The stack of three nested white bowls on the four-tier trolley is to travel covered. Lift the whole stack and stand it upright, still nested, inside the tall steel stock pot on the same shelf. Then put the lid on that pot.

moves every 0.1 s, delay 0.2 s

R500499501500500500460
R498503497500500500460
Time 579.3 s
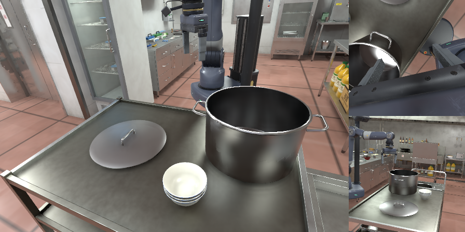C531 R517542420500600500462500593110e543480501

R496508490499500500460
R493515478498500499460
R490523467497499498463
R487530457494498497500
R485533451491498496500
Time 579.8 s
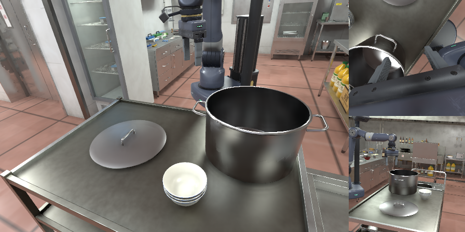C531 R514549411501600498462503592069e540483492

R485534449490498496500
R485535448489497496500
R486535448489497496500
R486536448489497495500
R486535449489498495500
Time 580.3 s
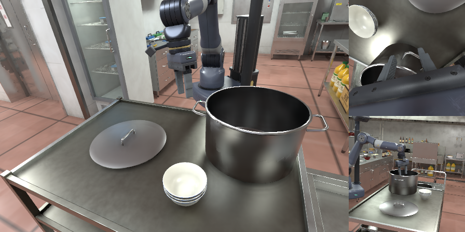C531 R506568382510598481458521588050e530496471

R486536448489498496500
R487534452491498497500
R489531458494499498500
R492524468496499499500
R495517478
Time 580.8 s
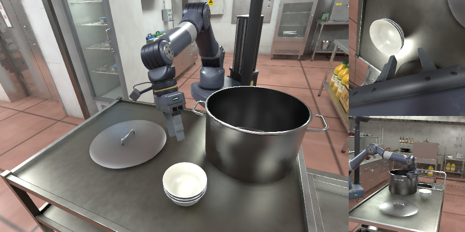C531 R499588356518593467458537583050e520518452

R498509489
R500503497
hold
R500498501
hold
